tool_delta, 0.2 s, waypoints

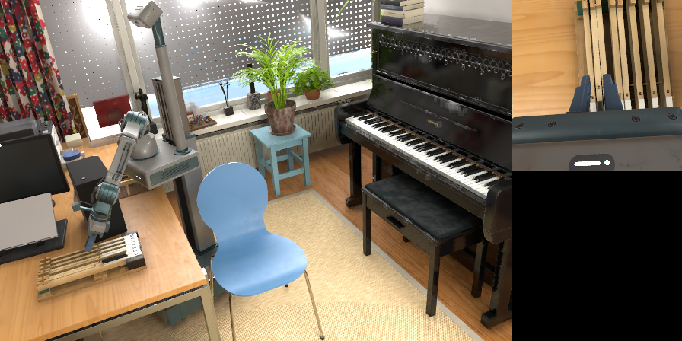R -728 899 1347, -50 84 -19, -36 0 93, 16. Base. Camera 1039, -5 44 90, 99 12 0

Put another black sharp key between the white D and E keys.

R500500500 B499500500
